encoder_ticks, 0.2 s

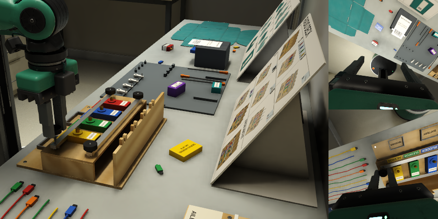R joints 68 110 -77 105 -85 80 -160, 332 -683 94, 1 0 -100, 40 91 0, 24. L joints 117 30 -95 95 -66 97 -115, 563 111 319, 0 0 -100, 0 -100 0, 110. Torso joints 556. Base. Camera 526 -1298 431, 2 90 -43, 100 0 3
2819,3295,1174,3240,1080,2959,223,24,3379,2395,969,3126,1296,3151,737,110,556,0,0,2048

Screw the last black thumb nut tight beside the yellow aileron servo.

2816,3294,1167,3242,1078,2949,224,0,3379,2395,969,3126,1296,3151,737,110,556,0,0,2048
